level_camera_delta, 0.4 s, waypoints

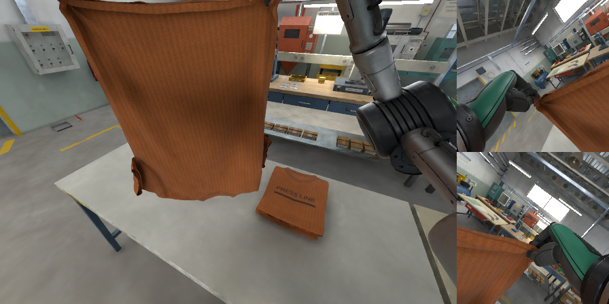R 87 -49 507, 8 77 63, 12 -64 76, 0, tips 16 39 124, 22 52 126, 3 48 125, -13 47 121, -27 49 109. L -304 -50 428, -12 77 63, 15 64 -75, 0, tips 8 -49 121, 22 -49 125, 4 -53 128, -13 -47 122, -28 -49 110. Base. Head -11 36. Camera 713, 0 59 81, 100 0 0

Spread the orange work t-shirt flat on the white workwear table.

R499500500500500500500t506543473i496472485m502487492r500500500l500501500 L499500500500500500501t513465476i495526485m501519489 B498497501
